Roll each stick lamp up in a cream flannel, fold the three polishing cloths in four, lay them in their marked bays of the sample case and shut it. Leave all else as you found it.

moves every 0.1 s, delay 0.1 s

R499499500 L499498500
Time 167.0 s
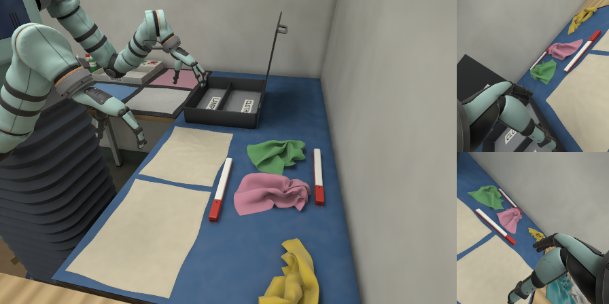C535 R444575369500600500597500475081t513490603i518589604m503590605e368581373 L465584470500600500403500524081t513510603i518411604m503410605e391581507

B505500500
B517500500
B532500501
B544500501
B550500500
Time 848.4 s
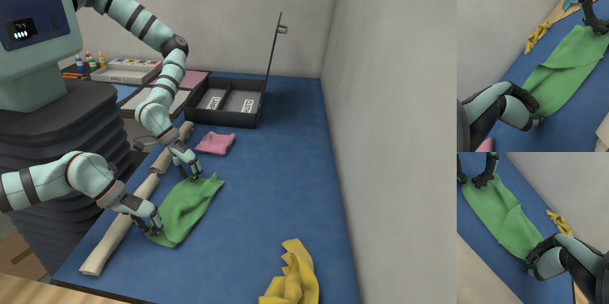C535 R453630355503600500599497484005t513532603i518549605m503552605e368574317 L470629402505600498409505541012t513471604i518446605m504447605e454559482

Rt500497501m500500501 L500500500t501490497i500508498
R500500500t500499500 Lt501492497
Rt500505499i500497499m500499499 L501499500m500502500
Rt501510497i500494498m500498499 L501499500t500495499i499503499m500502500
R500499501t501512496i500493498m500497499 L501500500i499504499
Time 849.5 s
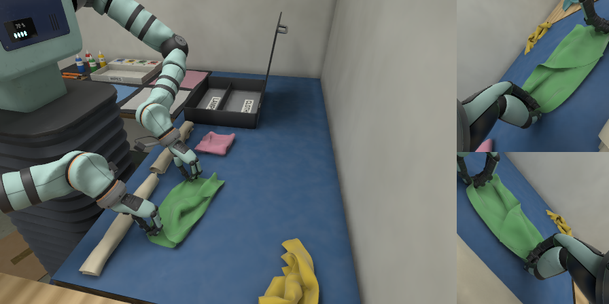C535 R453630355503600500599497484000t513535603i517546604m503548604e368574317 L471630401505600498409505541000t513465602i517454604m504454604e454559481

Rm500499500 Lm500501499
hold
hold
Rt501508497i500495498 Lm500501500
hold
hold
Rm500499500
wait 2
R500494500t501508497i500494498 L500496500
R500490500 L500492500
R500487500 L499488501
R500486501t501508497 L499486501
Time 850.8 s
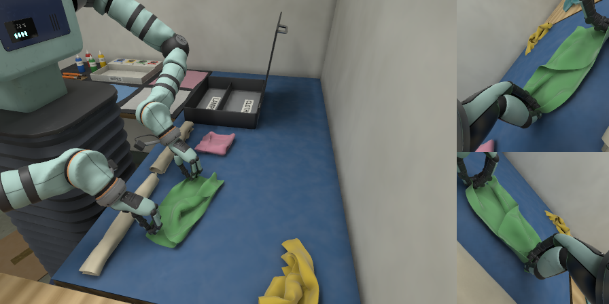C535 R454627355503600500599497484000t513536603i518547604m503547604e368574317 L471628401505600498409505541000t513464602i518453604m503455603e455559482

R500485501 L499485500
R500485501m500499500 L499485500
R501487501 L499487501
R501490500 L499490501
L500494500e504495500
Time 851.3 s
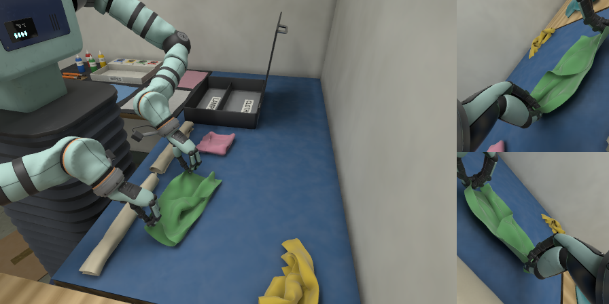C535 R454620355503600500599497484000t513536603i518547604m503546604e369573315 L471621402505600498409505541000t513464602i518453604m503455603e456557483

hold
L499499501
R499498501
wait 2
R502491502 L501491502500500501500
R505483502500499500500 L502483503500501501500
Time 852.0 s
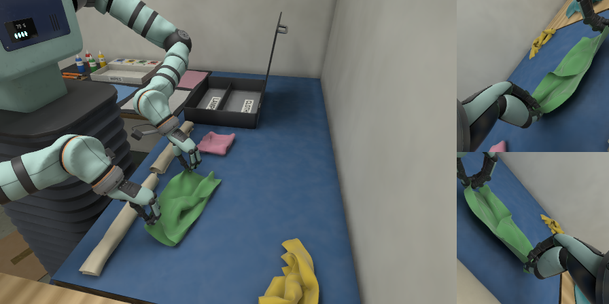C535 R454619355503600500599497484000t513536603i518547604m503546604e369573315 L471620402505600498409505541000t513464602i518453604m503455603e457556483

R506478503 L504477504
R507475504500498500500e513495496 L505474505500501501500
R508473504500498500500e516494495 L504472505
R508471504500498500500 L505471505501501501500
R508470504 L505470506501501501500e510480506
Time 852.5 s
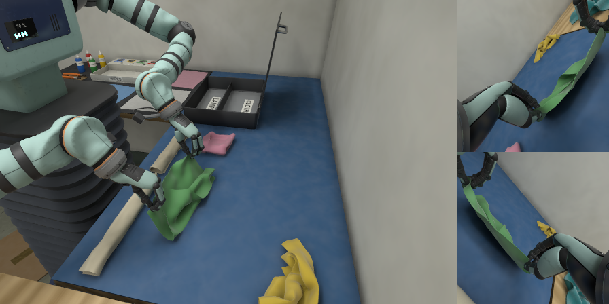C535 R458608356503600500599497486000t513536603i518547604m503546604e375571314 L473608403503600498409504542000t513464602i518453604m503455603e460550487

R508470505500498501500 L504469506501501501500
R506472506t501508497 L503471506501501501500
R503474506500499500500 L502473507
R501475507499499500500 L501475508500501501500
R501476508 L500476508
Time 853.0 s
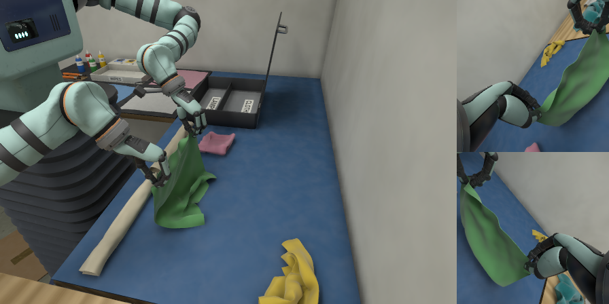C535 R462593359502600500599498489000t513537603i518547604m503546604e383569314 L476593407502600499410502544000t513464602i518453604m503455604e465540491

R500476510500499501500i499493498 L500476509
R499476511 L498476511501501500500
R499476511500499500500 L498476511e503480510
R499476511t501509497 L497477512500501501500
R498476511m500499500 L496477512
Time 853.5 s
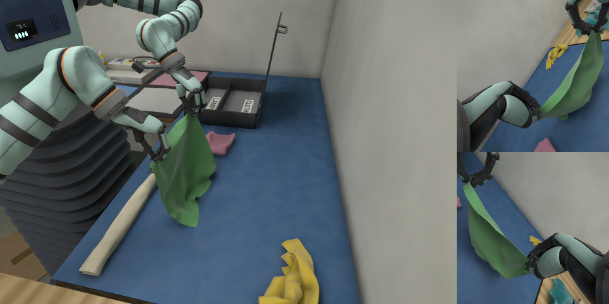C535 R462580364501600500600499491000t513536603i517546605m503546604e392568317 L476580412501600500411501545000t513464602i518453604m503455604e466531497

R498478512500499501500 L496478512
R498479512i500492497 L497479511501501500500
R498480511t501509496 L497480511
R498482510 L497482510
R498484509 L497484509
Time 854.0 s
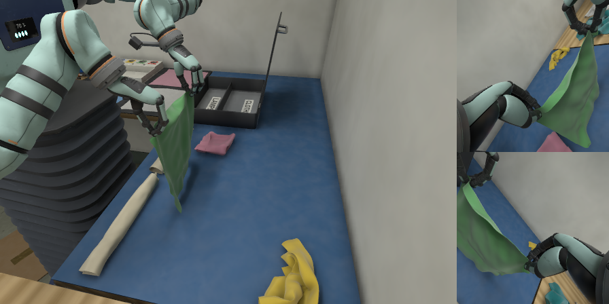C535 R462569370501600500600499492000t513537603i518547605m503545604e402565320 L474569418500600500412500547000t513464602i518453604m503455604e466522503

R498485507500499500500 L497486507
R498488505 L497488505500501501500
R498493503 L498492503
hold
Rm500499500
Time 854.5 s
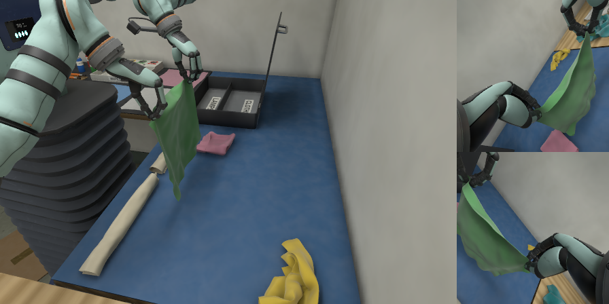C535 R461562373501600500600499493000t512538603i518546605m503545604e408560321 L473562422499600500412500548000t513464602i518453604m503455604e465516507

hold
hold
hold
hold
R498499500
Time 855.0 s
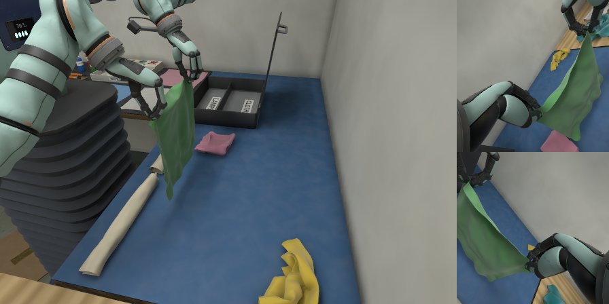C535 R461563373501600500600499493000t511538602i518546605m503545604e408560321 L474562422499600500412499548000t513464602i518453604m503455604e465516507

hold
hold
Rt503508497
hold
hold
